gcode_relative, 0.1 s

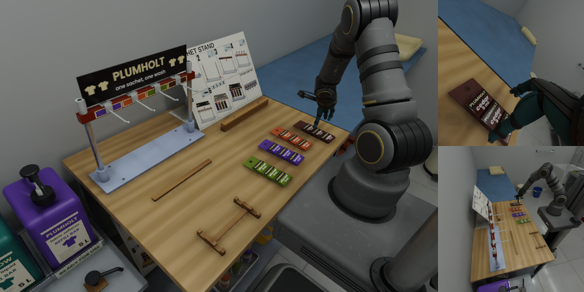R 310 -377 62, 0 0 -100, -5 -100 0, 80, tips 13 -7 104, 18 84 106, 3 86 106. Base. Camera 35 550 628, 50 -60 -63, -74 -67 4

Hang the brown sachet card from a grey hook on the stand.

G91 G1 X1.3 Y0.1 Z-0.4 A0.0 B0.0 C0.0 S80.2
M100 (base) 0.7 0.0 0.0
